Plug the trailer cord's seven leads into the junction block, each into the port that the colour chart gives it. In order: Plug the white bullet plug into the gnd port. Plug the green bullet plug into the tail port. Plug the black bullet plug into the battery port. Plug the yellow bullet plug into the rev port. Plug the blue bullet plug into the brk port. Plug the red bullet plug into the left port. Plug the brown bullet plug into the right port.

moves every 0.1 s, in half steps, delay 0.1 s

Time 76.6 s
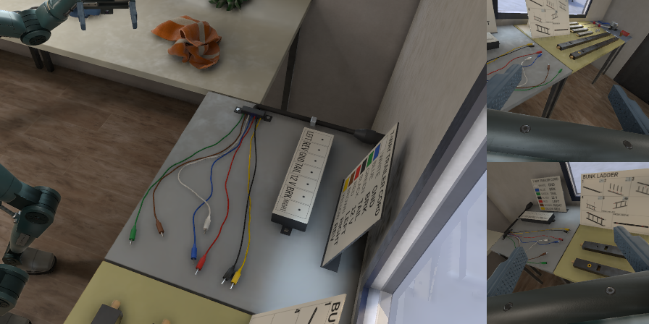C551 R385628303591534523521510403110e308679292 L425660481523521405404490474110e353695530

hold
B503501497
B512504489
B524508477
B536511465
B546514456
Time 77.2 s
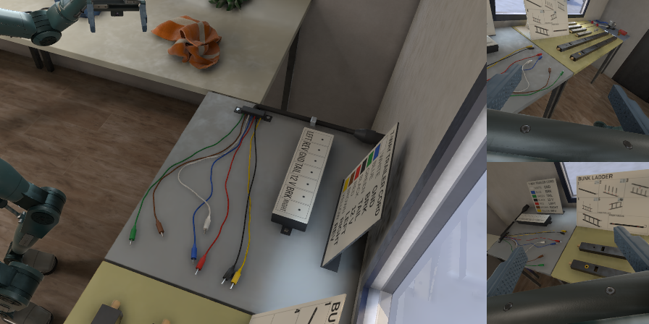C551 R386627301592534519516510402110e309679293 L434660477519521404403490479110e362695529

B554516449
B560517444
B562518441
B562518441
B560517444
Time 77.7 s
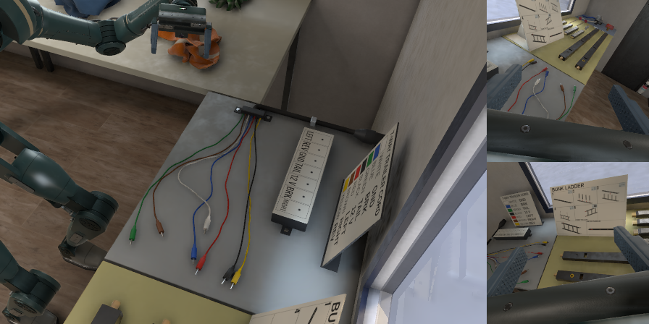C551 R392628291594534500496510401110e314679299 L474660453499521402400490499110e411695520

B555515448
B547513455
B538511463
B527509474
B515505485
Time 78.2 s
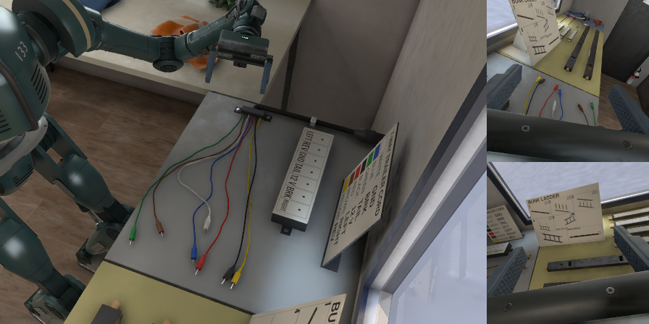C551 R395628281593534484480510403110e319679302 L503660428483521404402490516110e455695503

hold
hold
hold
hold
hold
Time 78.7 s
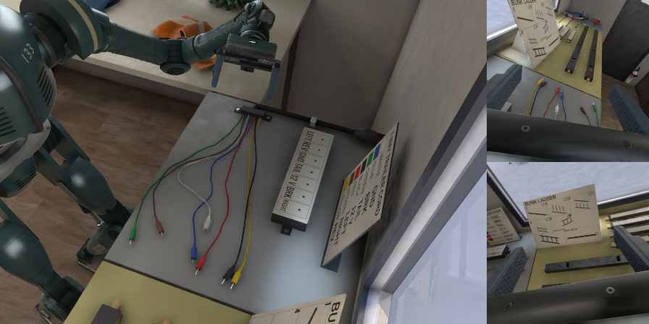C551 R394628280592534483478510403110e320679303 L505660425481521404402490517110e461695499

hold
L494504492504500498460
L487510479508500496460
L478528465514500495460
L471550456516500493460
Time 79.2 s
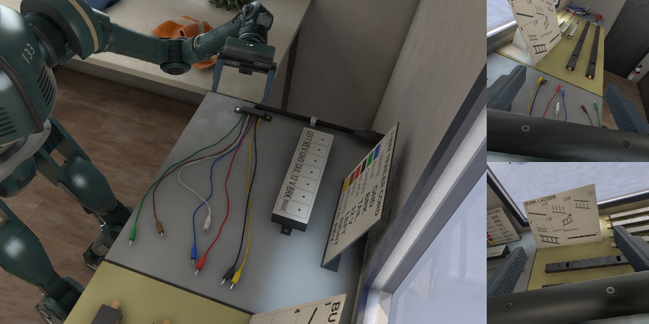C551 R395628280592534483478510403110e320679303 L503661422482525405402491516096e461695500

L467574452518500493460
L467590450518500493460
L467596452518500493460
L471598456516500493462e472530492
L472600458516500493500e473532488
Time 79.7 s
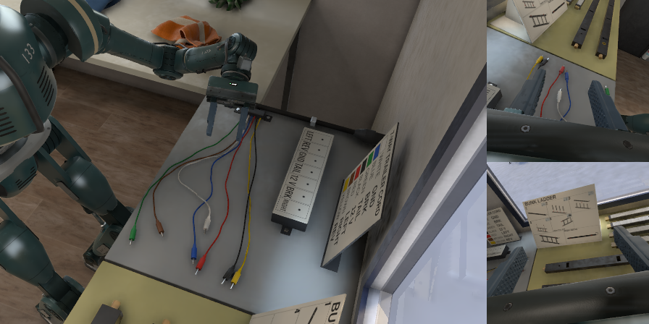C551 R395628280592534483478510403110e320679303 L495683409484542411401495515051e456700499

L474602458516500493500
L476602459516500493500
L478600459516498493500
L482590461514498495500
L486576465512500495500
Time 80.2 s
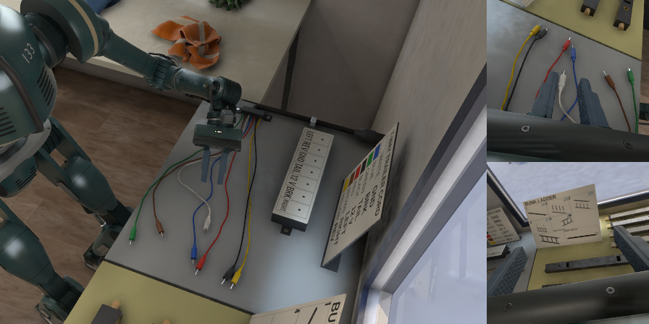C551 R395628280592534483478510403110e320679303 L489710398488555418401499514026e450707496

L492556473508500496500
L497534484
L498516494
hold
hold
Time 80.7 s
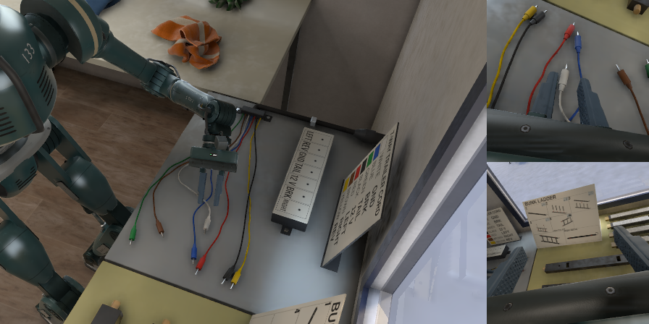C551 R395628280592534483478510403110e320679303 L487720393489559420401500514026e448710492

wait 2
L500504496500502500495
L501508490
L499514482500502500500
L497520480500502500500e495510478
L497524478500504500500
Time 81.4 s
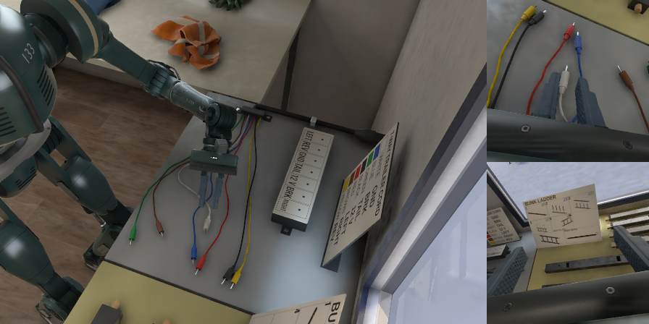C551 R395628280592534483478510403110e320679303 L487722391488559420401500515021e449711491

L499526480
L499524484500504500500
L499524488500504500500
L498520492
L498516496
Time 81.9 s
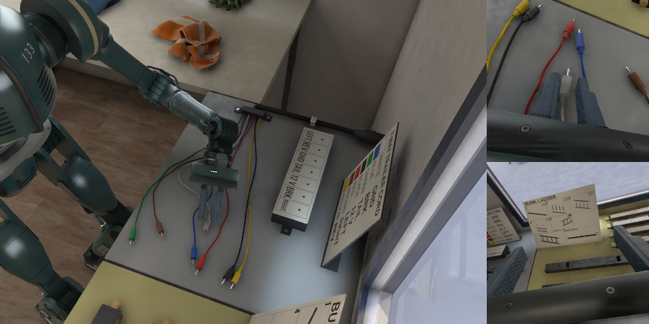C551 R395628280592534483478510403110e320679303 L487729386485559421402500519021e448713486

L500512498
L500508500
hold
hold
L500500500
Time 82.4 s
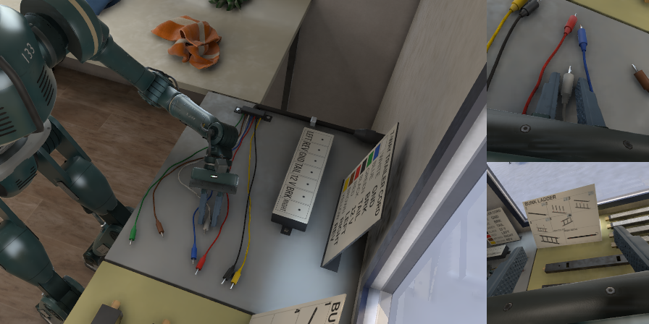C551 R395628280592534483478510403110e320679303 L487731385485559421402500519021e447713485

hold
L500502500
L500504500
L500506500500500500479
hold
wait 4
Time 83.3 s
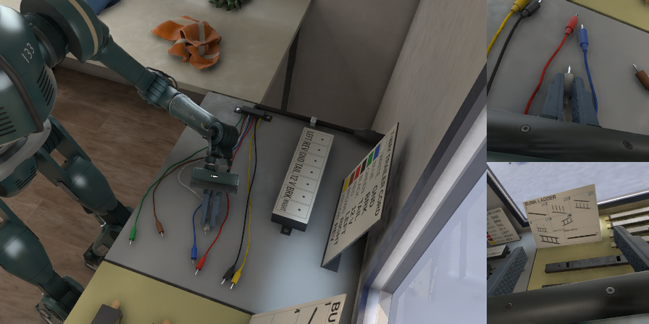C551 R395628280592534483478510403110e320679303 L487731385486559420402501518011e447713485

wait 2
L498496502502502500500
L500484504504504498500
L510466507509512486500
L517458511514522475500
L527452520518530467500
L534450530520534463500
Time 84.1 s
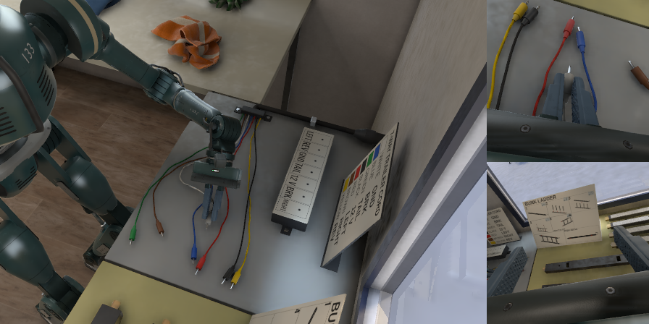C551 R395628280592534483478510403110e320679303 L489726387484565426404508527011e453709485

L544450539522534461500
L548452543522534461500e546450497
L553456549522536461500e542450500
L557460553522536459500e538450506
L563462558522534459500
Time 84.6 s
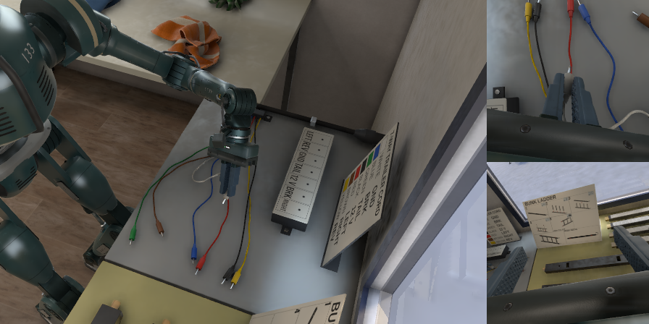C551 R395628280592534483478510403110e320679303 L500713397490583445425530559011e466696485

L565464560522534461500
L567468560522536461500
L567474560522536461500
L567478560522534459500
L565480558522534459500
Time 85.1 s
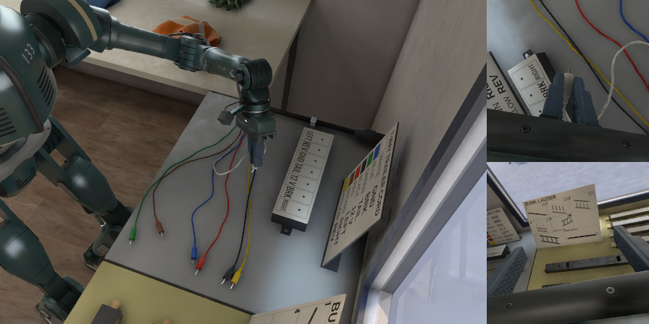C551 R395628280592534483478510403110e320679303 L517704413509593464462536585011e473683490

L563484554520536459500
L563488552520536459500
L559494548522536459500
L556498541522534461500e490494525
L550502531522534461500
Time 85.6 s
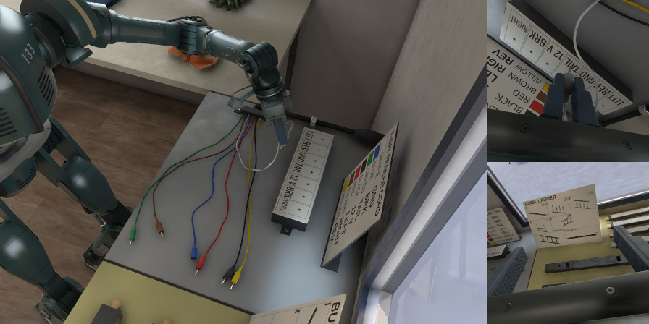C551 R395628280592534483478510403110e320679303 L534700428534591477504524597011e473676498

L545506525520532463500
L537510518518526469500
L531512510511520479500
L526514504507510488500
L520512501
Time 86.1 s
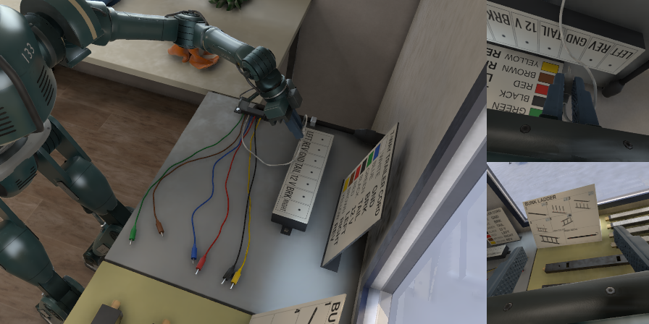C551 R395628280592534483478510403110e320679303 L545702434554582480533501594011e471676503

L510506499
hold
L500500500
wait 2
L500500500
L502502498
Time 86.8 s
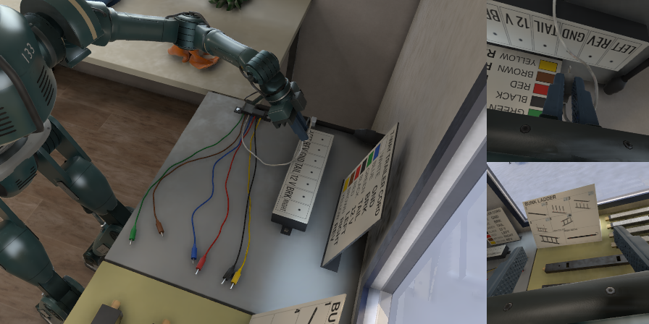C551 R395628280592534483478510403110e320679303 L548704434556581480534500594011e471676502

L504504498
L510508495
L519514491
L523520489
L525524487
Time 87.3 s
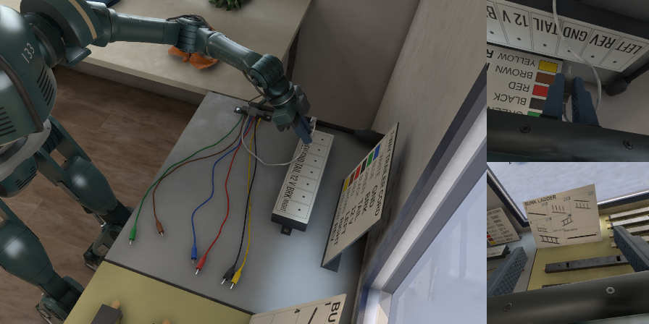C551 R395628280592534483478510403110e320679303 L551706432555581480534500594011e472677500

L525526487
L521528491
L512524493
L506516496
L502508498
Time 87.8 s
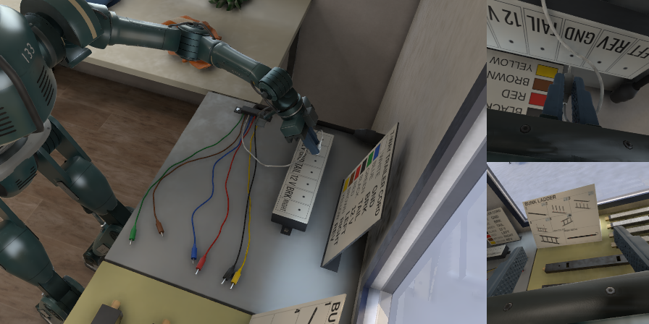C551 R395628280592534483478510403110e320679303 L556713430556581480534500594011e473679495

hold
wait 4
L500500502
hold
hold
hold
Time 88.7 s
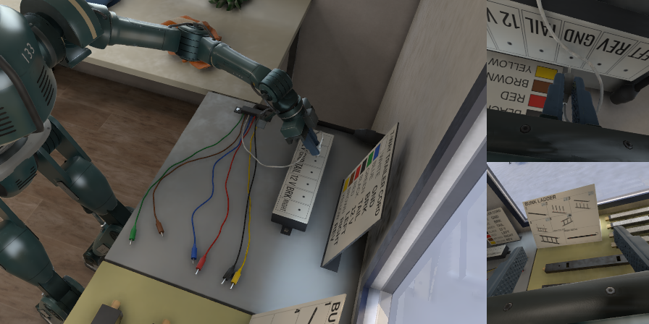C551 R395628280592534483478510403110e320679303 L556713430556581480534500594011e473679494

L500506500
L500510500
L500514500
L500512500
L500510500
L500506500
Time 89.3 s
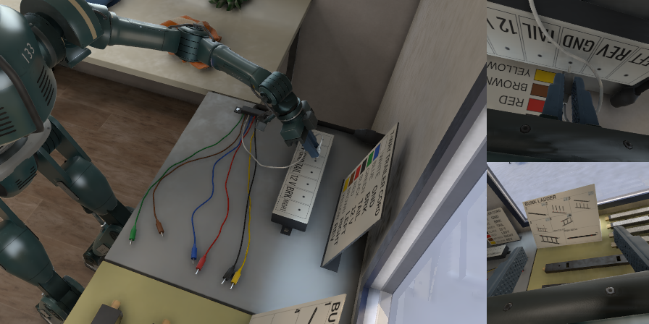C551 R395628280592534483478510403110e320679303 L556716430556581480534500594011e473680494

L500506500
L500506500
L500510500500502500500
L500512502
L498510502500500502500
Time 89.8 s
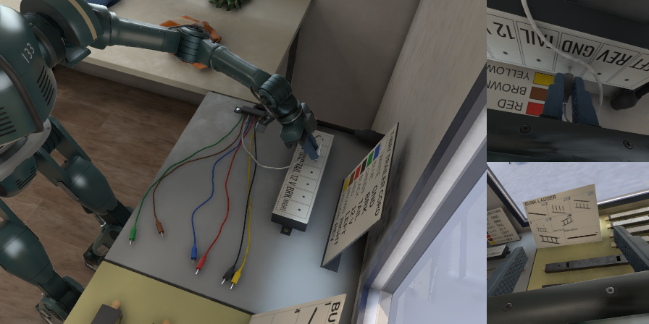C551 R395628280592534483478510403110e320679303 L556718430556581480534500594011e472681494

hold
hold
hold
L498510502502500502500
L498518502
L496526504504500504500
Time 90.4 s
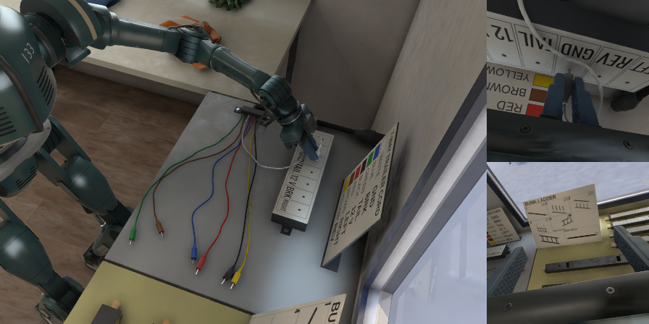C551 R395628280592534483478510403110e320679303 L556719430556580479534500594011e472681494

L496532504
L496540504504500506500
L494540506504500508500
L494544506
L494548506
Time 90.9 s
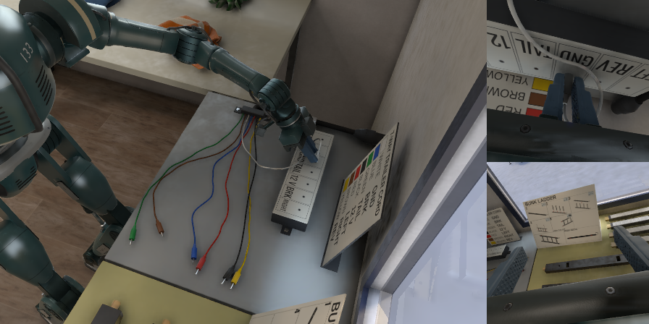C551 R394628280592534483478510403110e320679303 L556721430556580479534500594011e472682494

hold
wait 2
L496536504
L496522504504500506500
L498512502502500504500
L498504500
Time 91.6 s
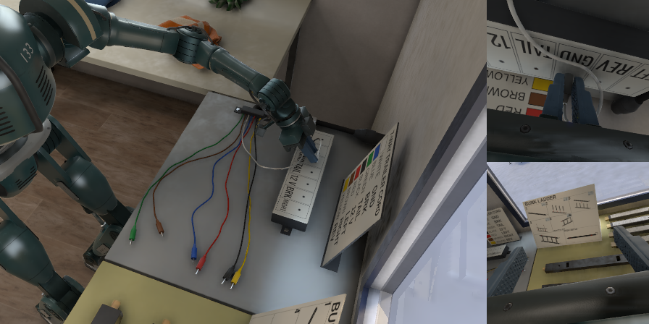C551 R394628280592534483478510403110e320679303 L556721430557580479535500594011e472682495

L500498500502500502500
L500494500500500500500
hold
hold
L500498500500500500500
L498502500500500500514
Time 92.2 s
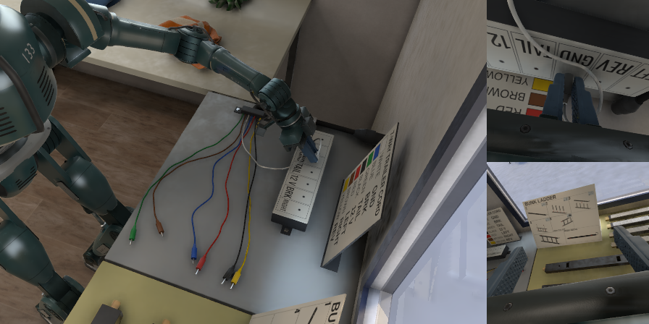C551 R395628280592534483478510403110e320679303 L556721430556580479535500594011e472681495

hold
hold
hold
hold
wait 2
L496490502
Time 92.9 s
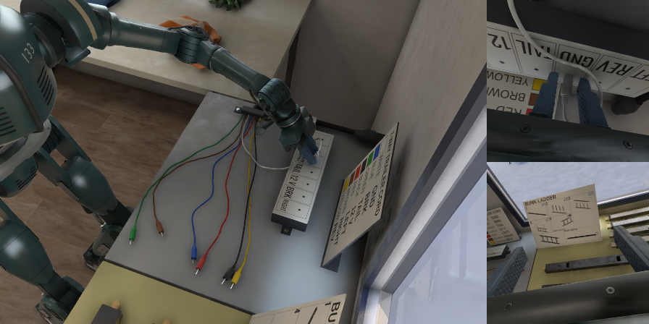C551 R395628280592534483478510403110e320679303 L556721430556580479535500594025e472681495

L488476505500498502500e498500508
L476456507498496504500
L465446508495490510500
L458442505487478521500
L450450499478468533500
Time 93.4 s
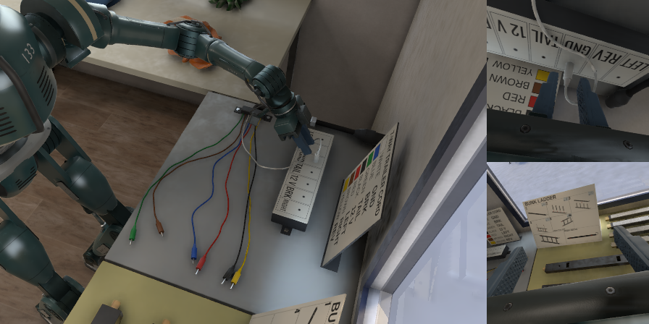C551 R395628280592534483478510403110e320679303 L550711432553583480529505596025e472680498

L442458495476462539500
L435466488476462541500
L423474481474462541500
L415480475474462541500
L406488470476462541500
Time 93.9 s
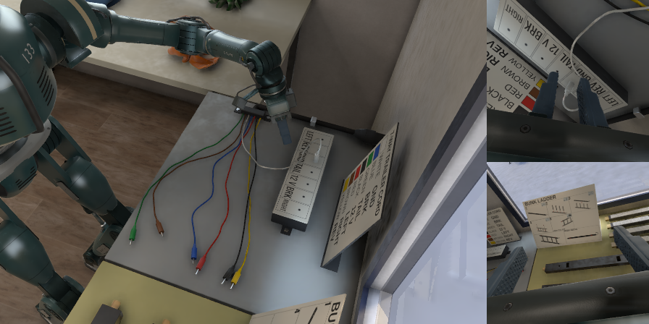C551 R395628280592534483478510403110e320679303 L532701428529592473489531594025e472677498

L396496464476462541500
L388502459476462541500
L388508457476464539500e478538507
L387514453478466537500
L389518451478468535500
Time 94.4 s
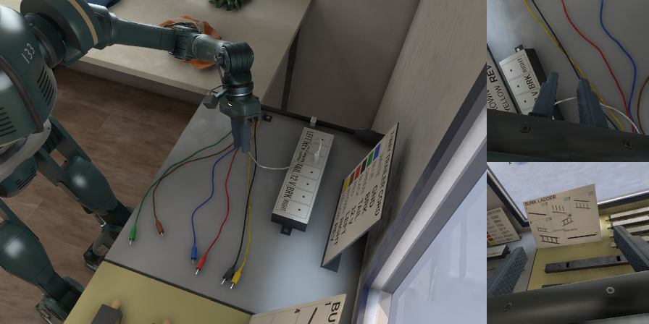C551 R395628280592534483478510403110e320679303 L504701418508591458447539575025e468684500

L391520449480468533500
L393522450480468531500
L395524450480470531500e462552496
L395528450478470533500e454558493
L397532448478468533500e446560491
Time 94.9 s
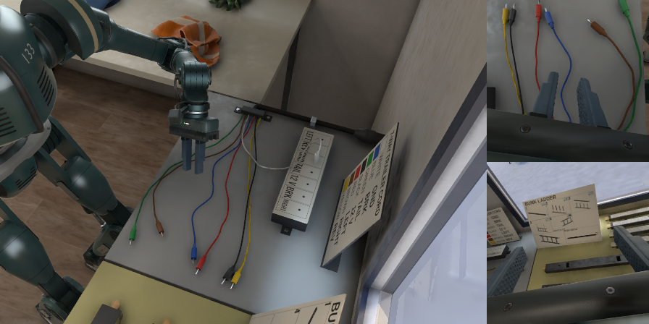C551 R395628280592534483478510403110e320679303 L475707405497582442418531549025e460695501

L401536446480468533500e439562488
L405540444478466535500e425566486
L413546445478466537500e409566489
L431546452480468533500e408556491
L450542461482474525500e418542493
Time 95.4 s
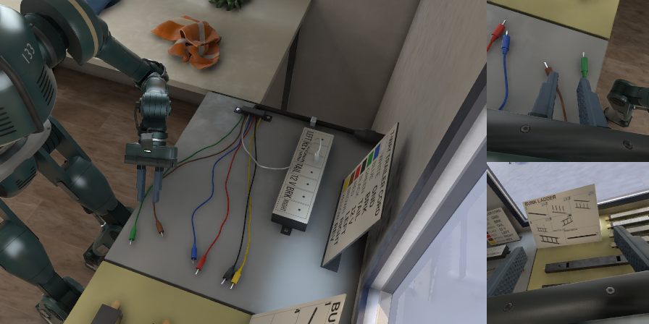C551 R395627280592534483478510403110e320679303 L451717390493566426402508516025e442712497

L470536472489486515500
L485526483
L496514492500500500500
hold
L500500500
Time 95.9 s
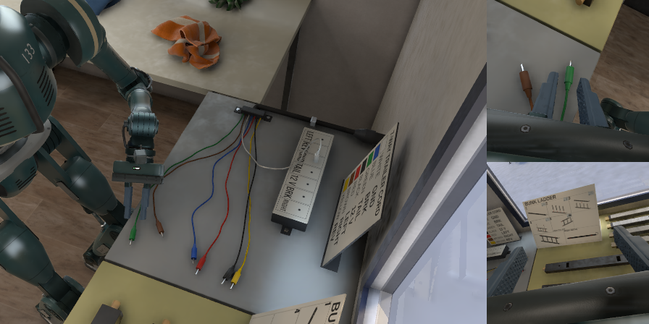C551 R395628280592534483478510403110e320679303 L445724384495561421400500507025e429719495

hold
L500500498500500500496
L498504494
L497506488
L495512480500498500500
L493516476500496500500
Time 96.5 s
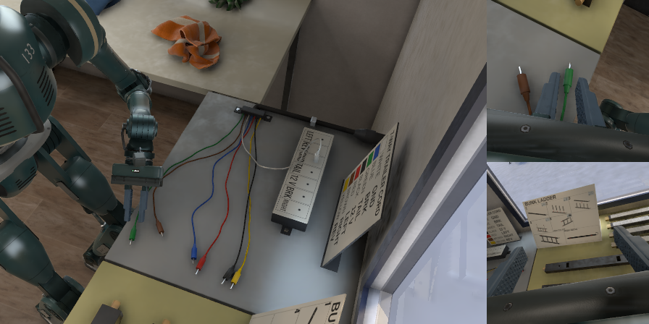C551 R395628280592534483478510403110e320679303 L445725382495561421400500507021e429719494

L493520476500496500500
L495522482500496500500
L497520490
L498516496
L500512498
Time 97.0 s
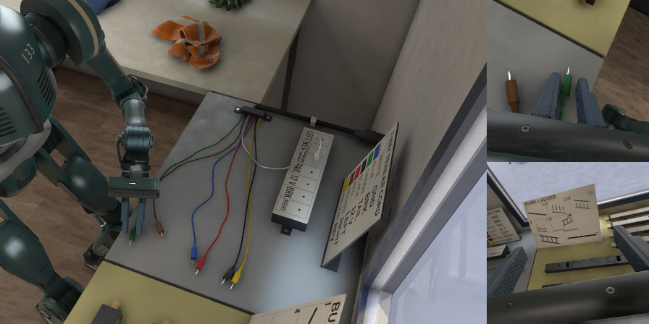C551 R395628280592534483478510403110e320679303 L443730378497561421400500504021e426722490

L500508498
hold
hold
hold
L500502500502500500479
hold
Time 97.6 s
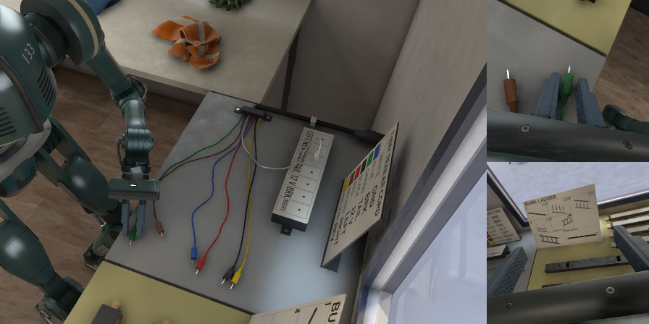C551 R395628280592534483478510403110e320679303 L444731377497560420400500504021e426722490

hold
hold
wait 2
L500492500
L504480502502502498500
L516466505507512488500
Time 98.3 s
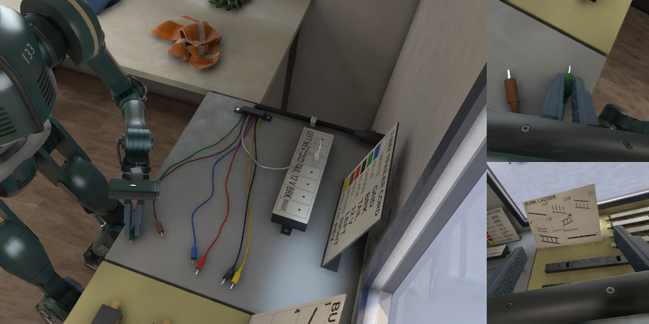C551 R395628280592534483478510403110e320679303 L444731378497561421400500504011e426722490

L527462512515522477500
L543458519520530469500
L559456524522536465500
L574456530524538463500
L582458537524536463500
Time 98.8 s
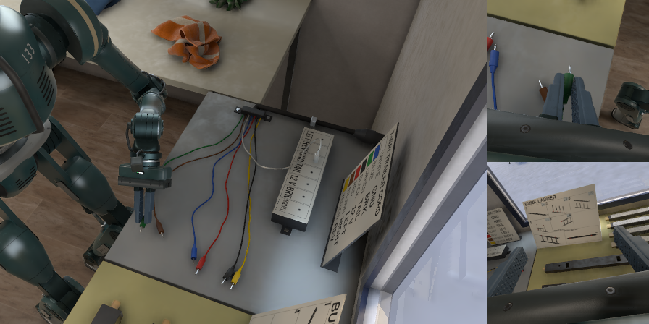C551 R395628280592534483478510403110e320679303 L452721381496572431405519526011e444715486

L592462542524534463500e572440498
L598468542524534463500
L600472544524534465500
L602474544522534465500
L603478546522534465500
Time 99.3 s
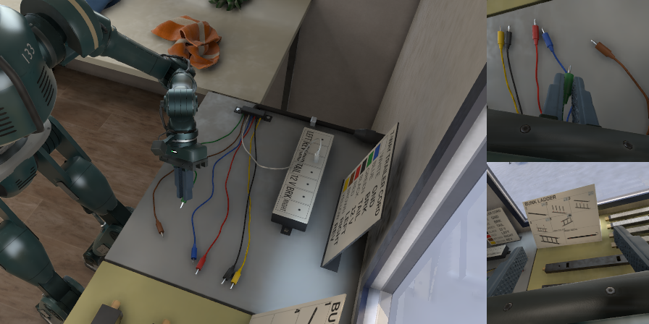C551 R395628280592534483478510403110e320679303 L477711392503586450429538560011e464699486

L605482546522532465500
L606486544522532467500
L606490544522534465500e517464509
L606492544522534465500e514470509
L608494544522534463500
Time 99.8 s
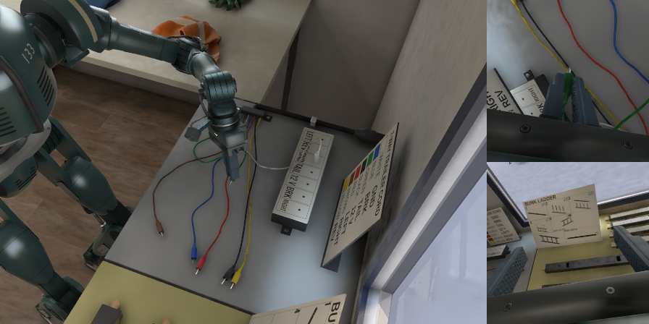C551 R395628280592534483478510403110e320679303 L504707405518592465464539585011e472686490

L606498542524536463500
L604502540524536463500
L598506536524536461500
L592510532524536461500
L579514525524536461500
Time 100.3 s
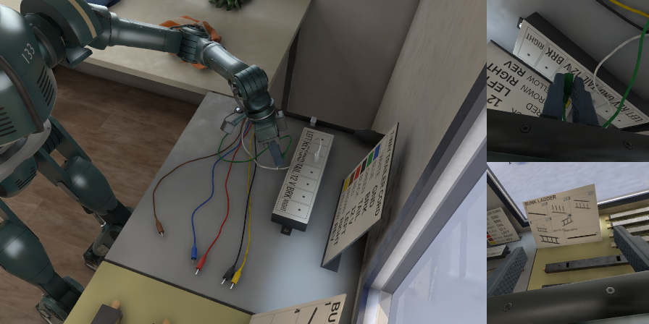C551 R395628280592534483478510403110e320679303 L532707416539589476505524597011e474678492

L569518518522534465500
L555522511518528473500
L546524505511518483500
L530522500505508490500
L518516497
